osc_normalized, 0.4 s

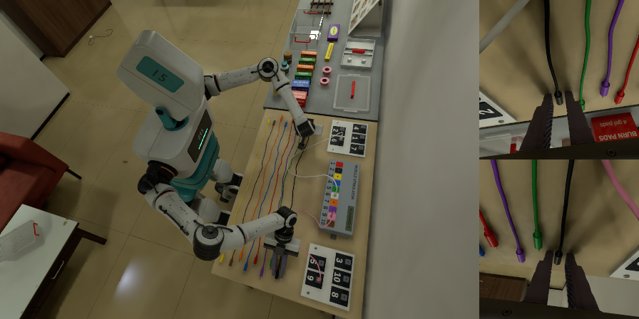R 516 -375 17, -2 -64 -77, 100 -3 0, 20. L 537 349 17, 4 65 -76, -100 6 0, 20. Base. Camera 594 -500 1129, -28 45 -85, 95 28 -17

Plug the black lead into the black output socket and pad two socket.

[-0.001, 0.000, -0.009, -0.004, -0.001, 0.000, 1.00, 0.004, 0.003, -0.001, -0.006, 0.004, 0.000, 0.99, 0.000, 0.000, 0.000]
